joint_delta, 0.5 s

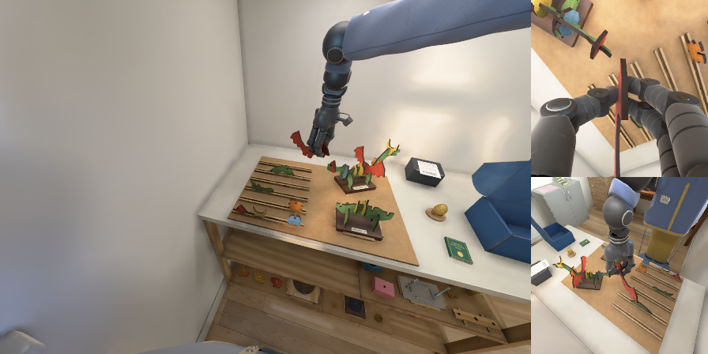R joints 125 16 -119 95 -69 31 19, 790 -6 206, 1 0 -100, -85 53 -1, 0, tips 0 -10 176, 15 12 177, -15 12 177. Torso joints 573. Base. Camera 138 22 579, 73 23 -64, 29 -96 0

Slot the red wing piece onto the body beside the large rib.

R556603506647489499749500t500528484i500478489m500478489 B500500500
